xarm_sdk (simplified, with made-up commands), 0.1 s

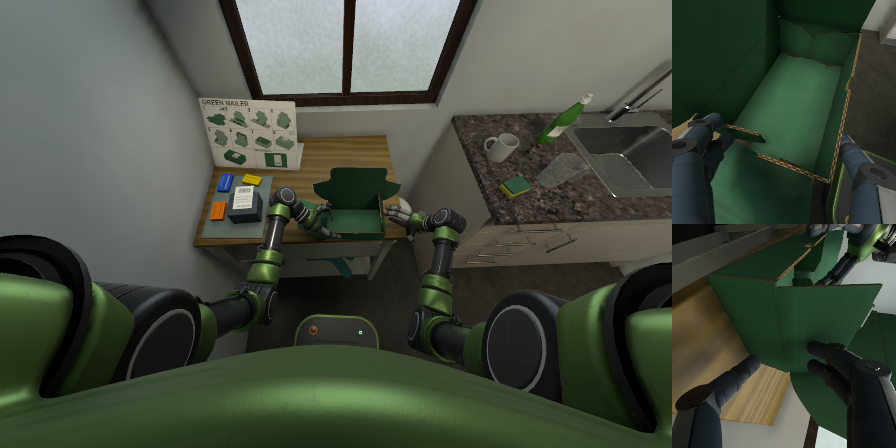R 556 -196 84, 46 80 -38, -2 44 90, 50, tips 0 -34 145, 12 33 146, -12 33 147. L 525 36 65, 33 -64 -70, -93 -37 -10, 116, tips 0 65 148, 12 -73 146, -12 -63 149. Base. Camera 96 2 864, 47 2 -88, 4 -100 0
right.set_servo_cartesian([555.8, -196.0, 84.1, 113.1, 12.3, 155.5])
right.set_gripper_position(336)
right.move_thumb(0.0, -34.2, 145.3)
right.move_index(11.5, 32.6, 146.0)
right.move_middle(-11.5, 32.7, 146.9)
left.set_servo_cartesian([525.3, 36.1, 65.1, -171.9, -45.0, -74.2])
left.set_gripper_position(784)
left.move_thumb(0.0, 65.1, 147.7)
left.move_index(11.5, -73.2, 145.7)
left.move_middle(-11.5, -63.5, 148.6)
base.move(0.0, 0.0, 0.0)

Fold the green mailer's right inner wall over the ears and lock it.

right.set_servo_cartesian([554.9, -169.5, 84.6, 123.3, 18.9, 156.1])
right.set_gripper_position(343)
right.move_thumb(0.0, -34.3, 145.3)
right.move_index(11.5, 34.0, 146.5)
right.move_middle(-11.5, 32.9, 146.8)
left.set_servo_cartesian([525.2, 35.8, 61.6, -173.8, -44.8, -72.7])
left.set_gripper_position(787)
left.move_thumb(0.0, 66.5, 146.8)
left.move_index(11.5, -67.2, 148.1)
left.move_middle(-11.5, -66.3, 147.8)
base.move(0.0, -0.1, 0.0)
